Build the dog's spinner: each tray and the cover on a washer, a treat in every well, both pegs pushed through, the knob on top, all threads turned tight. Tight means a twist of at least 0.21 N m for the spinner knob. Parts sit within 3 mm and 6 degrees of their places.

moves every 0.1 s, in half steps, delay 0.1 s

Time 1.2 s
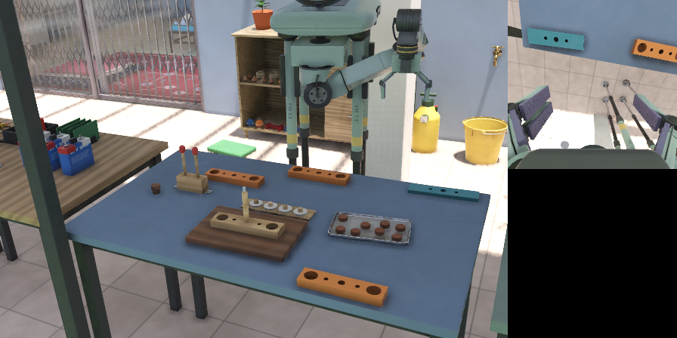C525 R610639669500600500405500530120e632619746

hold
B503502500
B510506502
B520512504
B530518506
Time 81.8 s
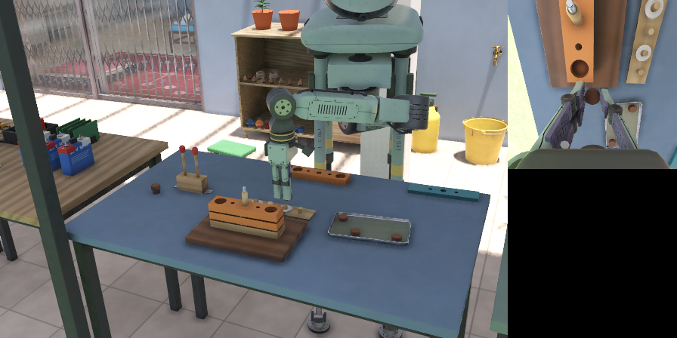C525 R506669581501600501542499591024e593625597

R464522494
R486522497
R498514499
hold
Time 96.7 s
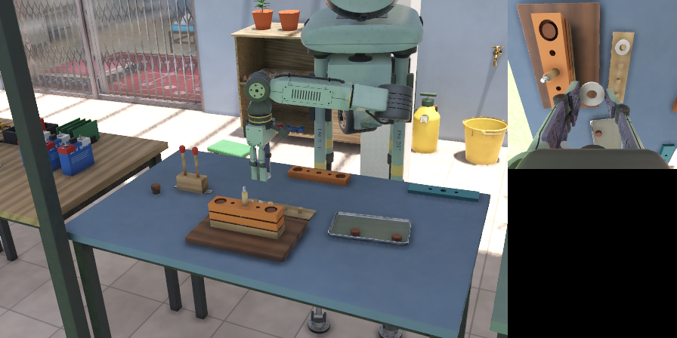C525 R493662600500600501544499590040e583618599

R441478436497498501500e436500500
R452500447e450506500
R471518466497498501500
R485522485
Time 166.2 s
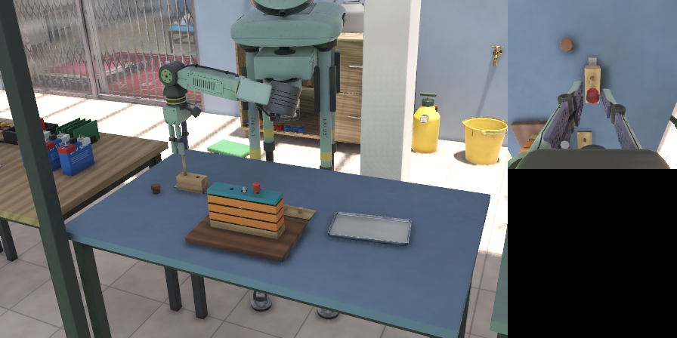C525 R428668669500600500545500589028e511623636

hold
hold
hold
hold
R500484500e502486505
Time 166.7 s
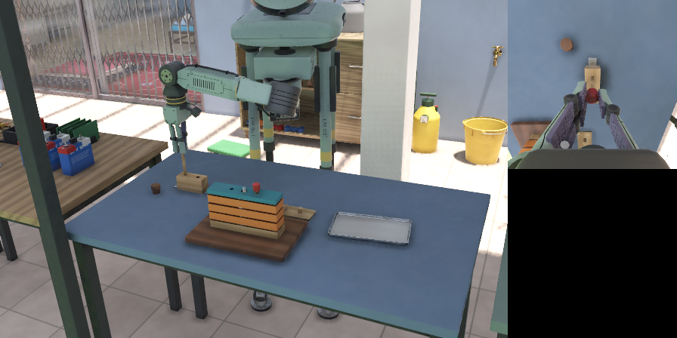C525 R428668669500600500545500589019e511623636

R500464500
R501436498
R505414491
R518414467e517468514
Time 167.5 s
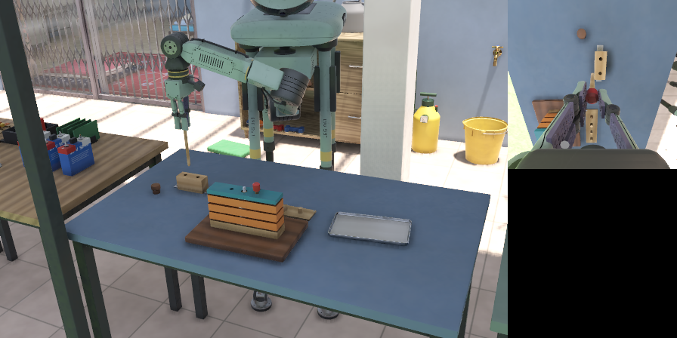C525 R436643655500600501545500589019e517615639

R548462408498498499500
R549466406
R549470409e532490508
R550468407e533474518
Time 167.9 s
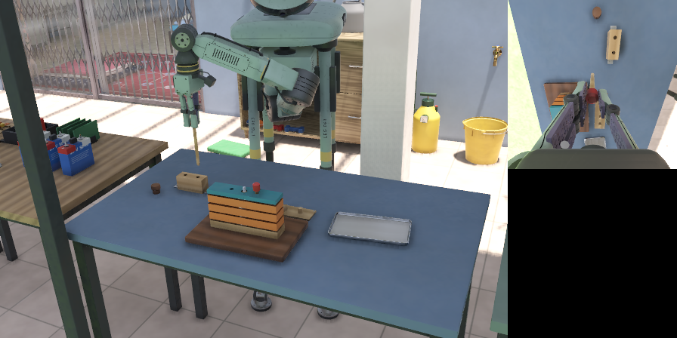C525 R446635636500600501544500590019e525616640

R549470410498498499500e527468521
R549472406e520468522
R550474404e512470520
R551478402e503476515
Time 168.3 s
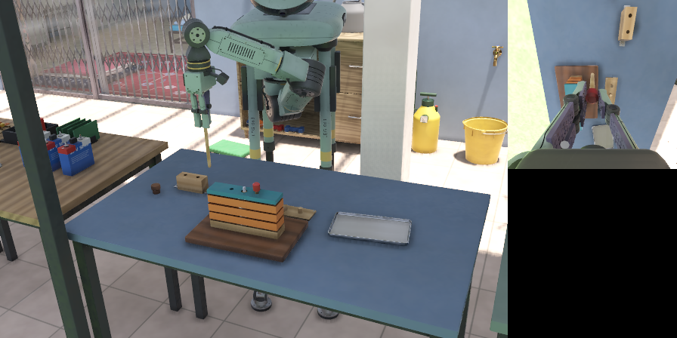C525 R456629616500600501544499590019e531610644

R550486404e496482512
R544500415e495496502
R536514429498498499500e496508495
R522522455
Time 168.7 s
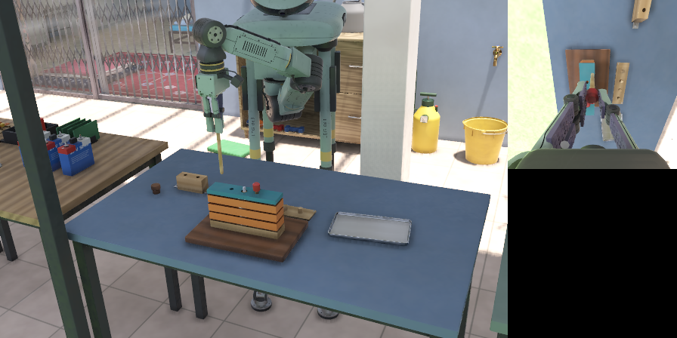C525 R466627597500600501543499590019e530607645

R509524480
R501516494
hold
hold
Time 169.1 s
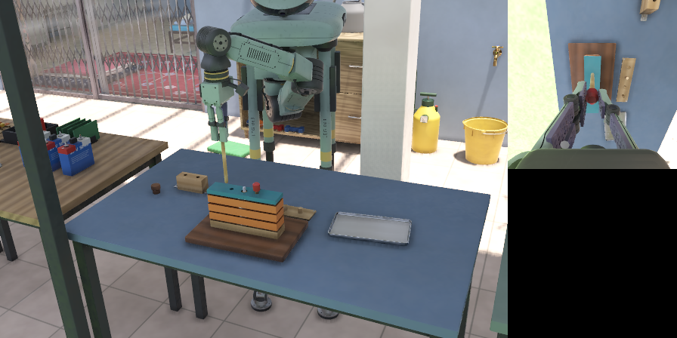C525 R468630593500600500543500590019e531609644

hold
R502500501
R504502500
R506506497499500502500
R507506495
R508506498
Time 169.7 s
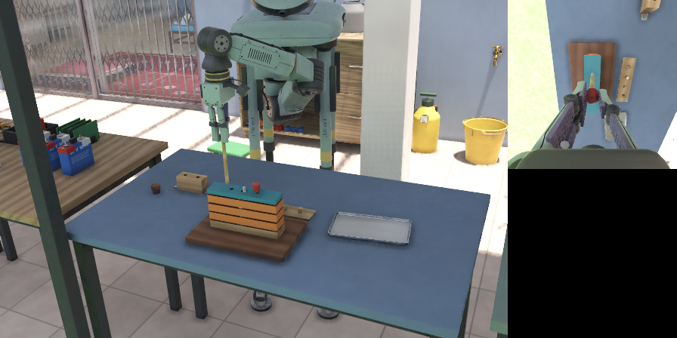C525 R469631593500600500543500590019e532610644

R508506498
R508508498
R506508497
R506508497498500499500
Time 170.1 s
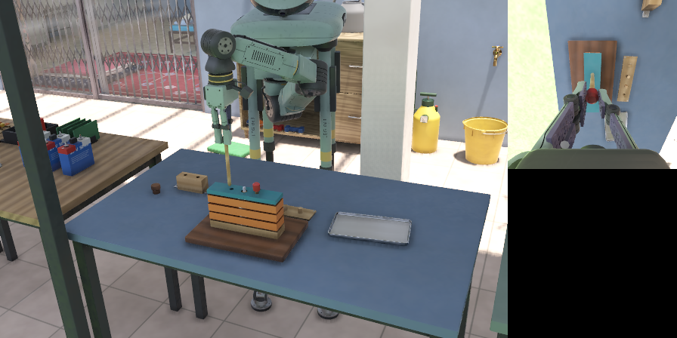C525 R471632592499600500543500590019e534611644

R504510497
R500510500
R500510500
R500510500
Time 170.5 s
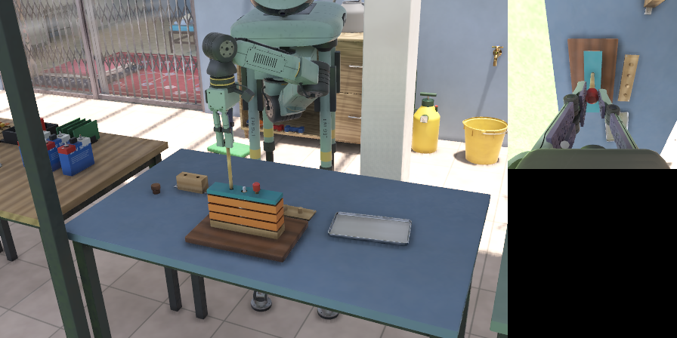C525 R472635592500600499543501590019e535612644

R500510500
R500506500
hold
hold
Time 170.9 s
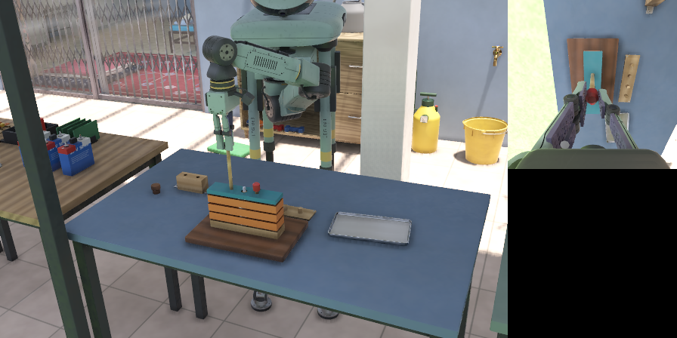C525 R472636592500600499543501590019e536613643

R500514500
R500528500e513508500
R500542500e519514499
R502548501e521520495
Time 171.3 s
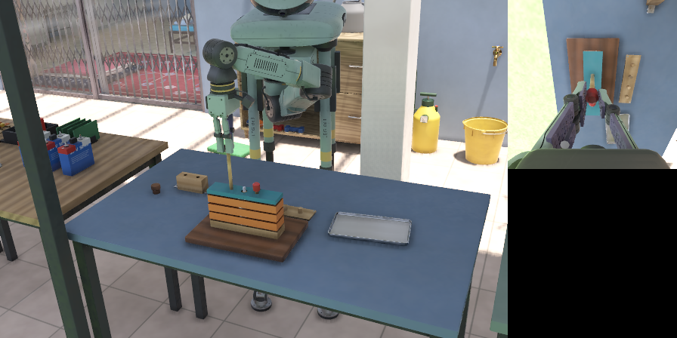C525 R472639592500600499543501590019e537614643

R500554500e520526493
R500556500e519526494
R500556500e517526493
R500554500e515528492
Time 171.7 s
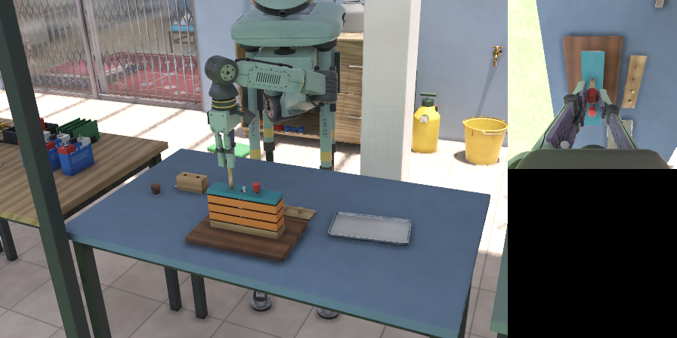C525 R472651592500600499543501590019e541618642

R500550500e515524494
R500546500e512522495
R500534500e510514499
R500524500500500500514
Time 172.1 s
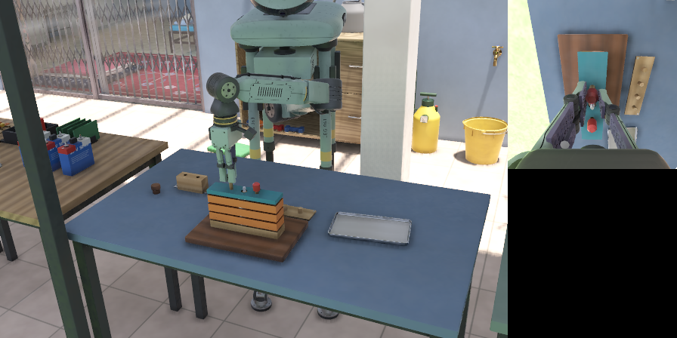C525 R472661592500600499543501590019e544624641

R500510500
hold
hold
hold
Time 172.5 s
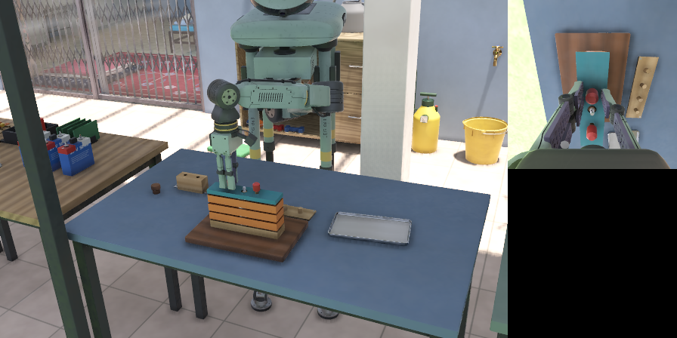C525 R472665592500600499543501590032e545625641

hold
R500482500
R496464503
R479454523500498500500
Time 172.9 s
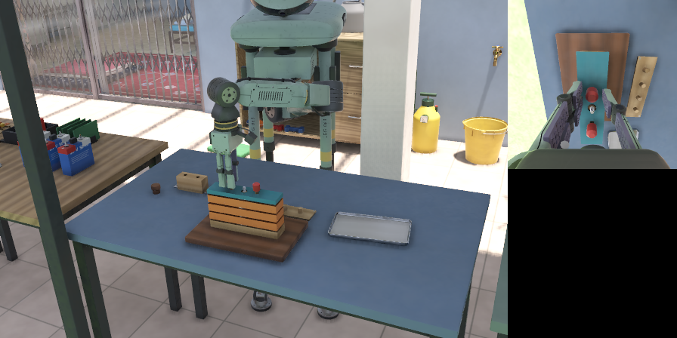C525 R472662592500600499543501590033e545624641

R457458545502496501500e478472504
R438482564502494501500e474476502
R429508573500494500500e472488496
R427528576501494498500e470496493
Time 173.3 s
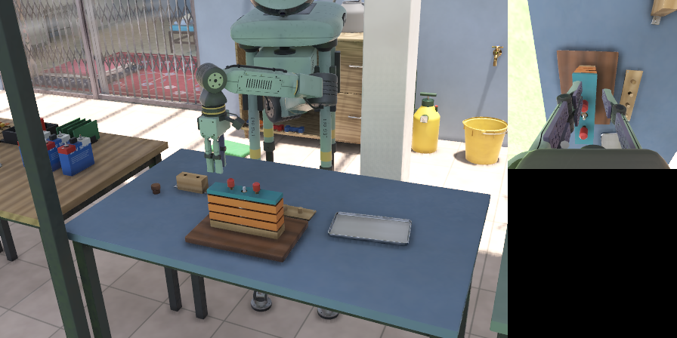C525 R462656602500600500540501592033e541619641

R426536578500494500514
R426540578502494501500
R426542578502494501500e457506488
R428542575502492501500e452498492
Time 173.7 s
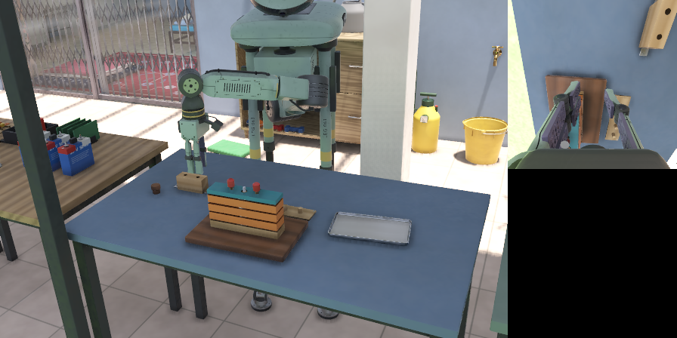C525 R446664619500600500536500593043e533620639

R427542576500492500500
R428540575500494500500e438520485
R426540574501494503500e434538480
R424542577501494503500
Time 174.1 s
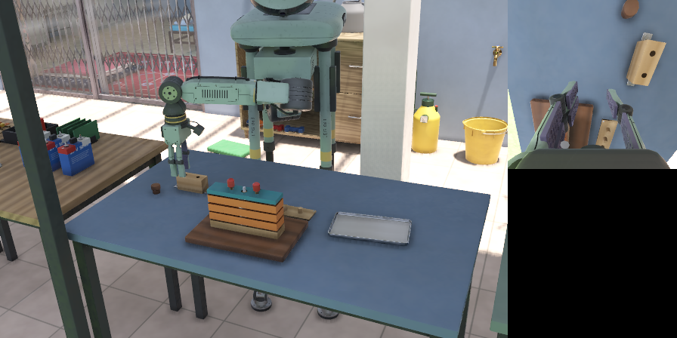C525 R430673635501600499531500595047e522621637

R427542576502494501500
R426542578500494500500
R429542573499494502500e423504508
R437538566502494501500
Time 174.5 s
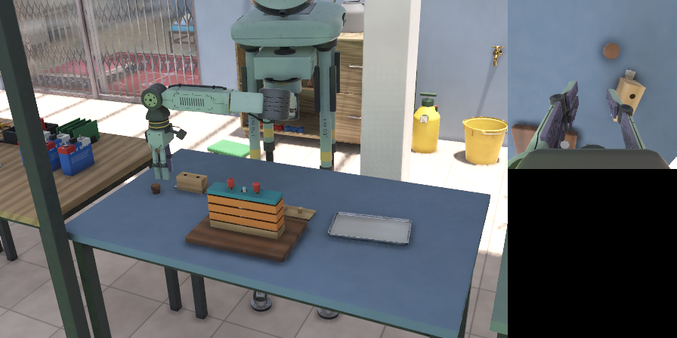C525 R414682651501600500526500596047e505626635

R445530559502494501500
R459522542
R474514527
R489506512
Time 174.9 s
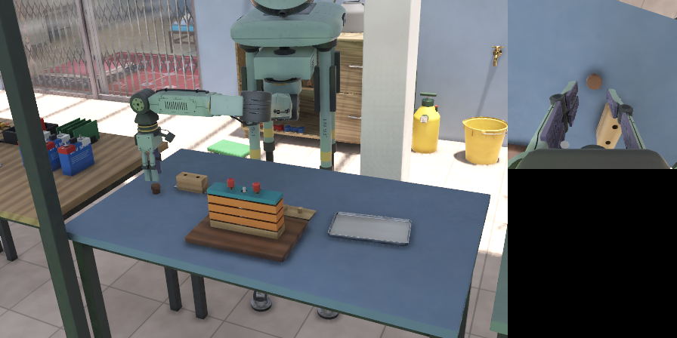C525 R404688662501600500523500597047e492628638

hold
hold
R501500498
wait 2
R500512500
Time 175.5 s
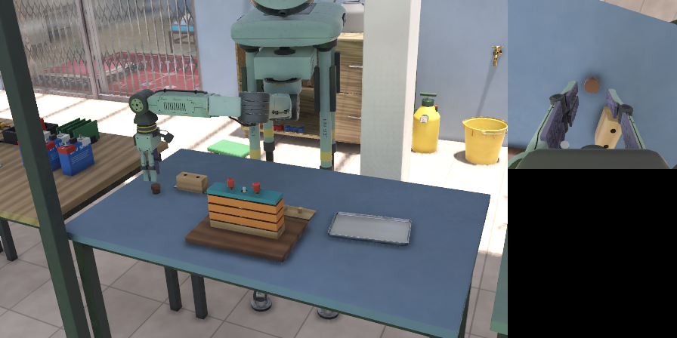C525 R403688663500600500523500597047e490628638

R498524499
R498538499e500514496
R500544500e500514496
R500538500e499512497
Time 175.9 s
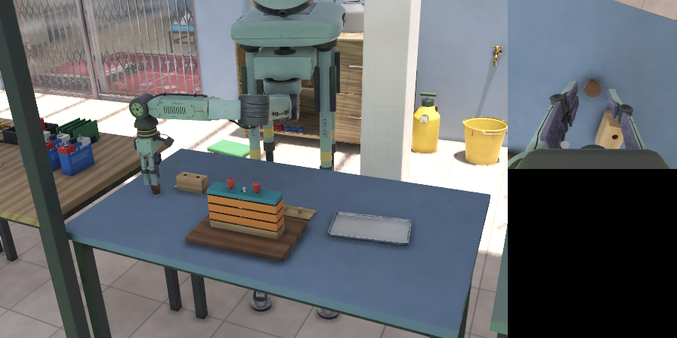C525 R403693663500600500523500597047e490631637

R500524500e499510497
R500510500
R500502500
hold
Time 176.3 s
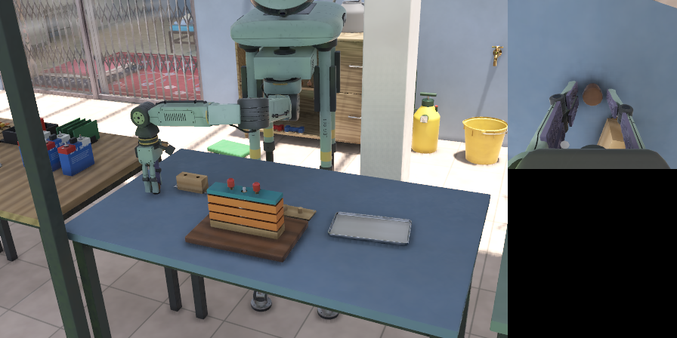C525 R403699663500600500523500597047e490633637

hold
R500500500500500500479
hold
hold
hold
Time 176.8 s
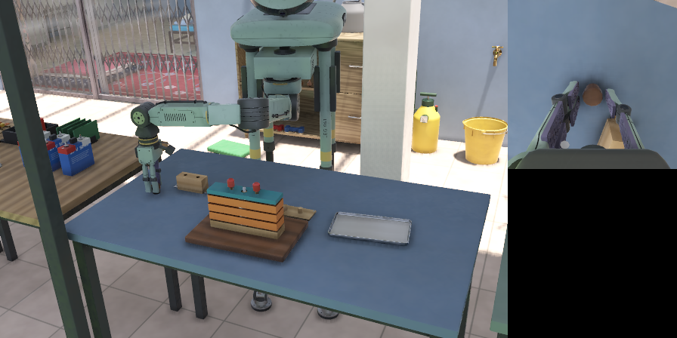C525 R403699663500600500523500597039e490633637

hold
hold
hold
hold
R500484500
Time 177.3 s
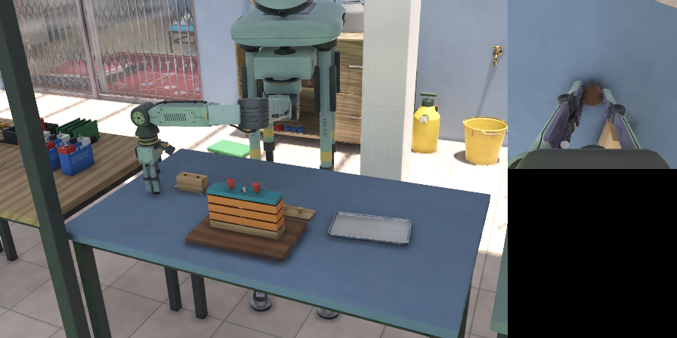C525 R403699663500600500523500597031e490633637

R504464497500498500500
R518440483
R534426466500496500500e543464500
R549424451500494500500e560462498
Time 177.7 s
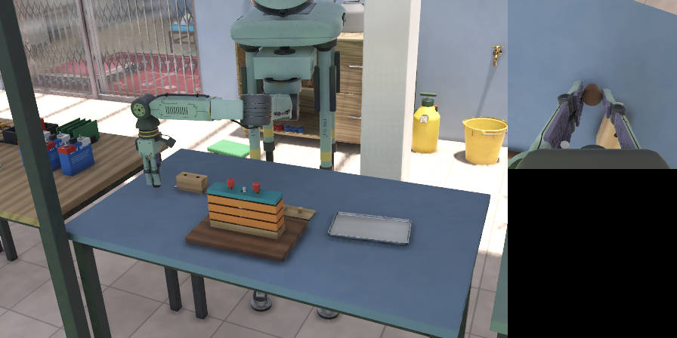C525 R406690661500600500522500598031e492630637

R558432443500492500500e567468498
R564444437501492498500e572476498
R568448432501492498500
R571452432500490500500
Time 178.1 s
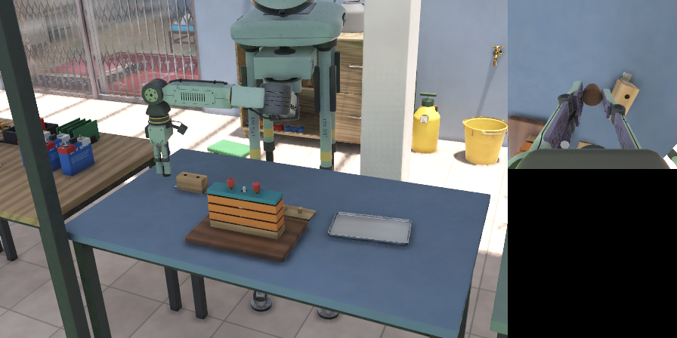C525 R418676648500600500517500599031e506623636

R571456432498490499500
R573458428499490497500e566484508
R572458430501492498500e560484512
R573458428500490500500e560490512
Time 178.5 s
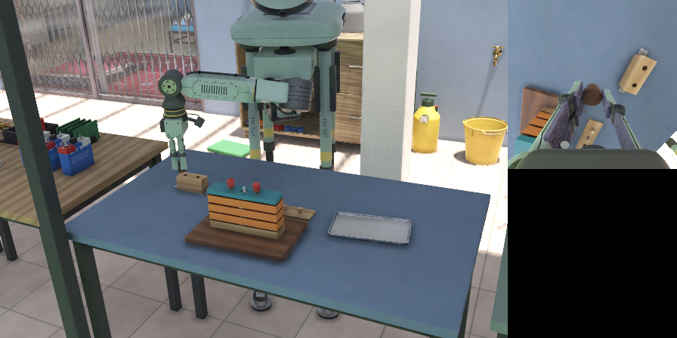C525 R434666633500600500509500600031e521621637

R572458430498490499500e552492512
R572458430499490497500e545490513
R573458428501492498500e541490513
R573460428500492500500e536490513
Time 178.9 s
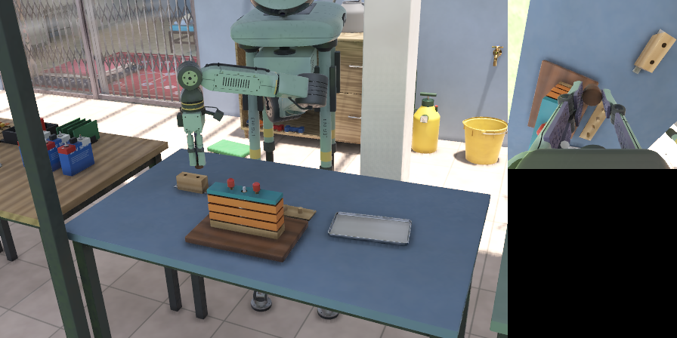C525 R449657618500600500502500600031e533619640

R572462430498490499500e532492513
R572466430498490499500e526494512
R574472426498490499500e522496510
R577486425498490499500e523500508
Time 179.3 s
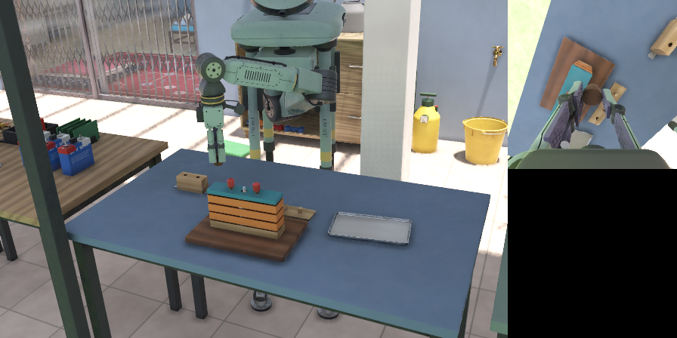C525 R465649602499600500495500600031e540617642

R573502428498490499500e520508502
R561528442e522518498
R540548460500496500500e521526495
R519546481e517520498
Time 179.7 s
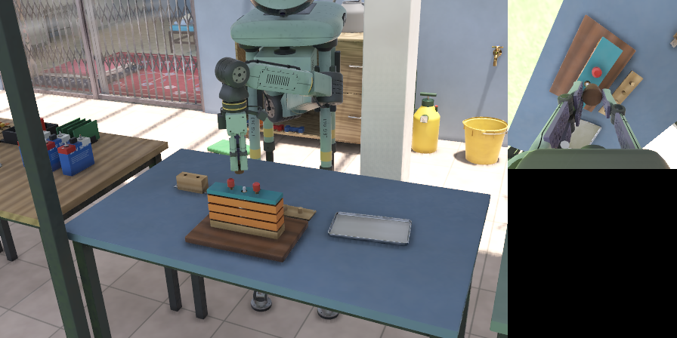C525 R479651589499600500490500599030e545619643

R508534493e511516497
R500516500498500499500
hold
hold
